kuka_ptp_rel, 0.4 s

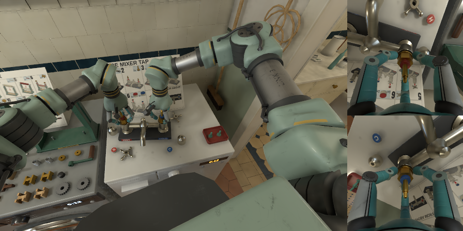R joints 100 27 -119 94 -104 77 -144, 524 -147 968, 0 1 -100, 100 10 0, 39, tips 0 -27 147, 24 14 146, -23 13 147. L joints 80 8 -84 65 -136 109 138, 584 23 968, 0 0 -100, -45 89 0, 38, tips 0 27 147, 24 -13 147, -24 -14 147. Torso joints 451. Base. Head -22 49. Camera 100 -30 1484, 61 -25 -75, -38 -93 0

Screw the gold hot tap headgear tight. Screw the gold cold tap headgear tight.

R: PTP_REL {A1 -0.23, A2 0.04, A3 0.25, A4 -0.23, A5 -0.13, A6 0.25, A7 3.18}
R: GRIP(22.3)
R: SET_thumb({thumb_x 0.0, thumb_y 6.2, thumb_z 0.0})
R: SET_index({index_x -3.6, index_y -1.8, index_z 0.0})
R: SET_middle({middle_x 5.1, middle_y -1.8, middle_z 0.1})
L: PTP_REL {A1 0.36, A2 -0.10, A3 -0.55, A4 -0.48, A5 0.77, A6 -0.39, A7 -3.52}
L: GRIP(22.5)
L: SET_thumb({thumb_x 0.0, thumb_y -5.4, thumb_z 0.0})
L: SET_index({index_x -3.9, index_y 2.1, index_z 0.0})
L: SET_middle({middle_x 4.7, middle_y 2.7, middle_z 0.0})
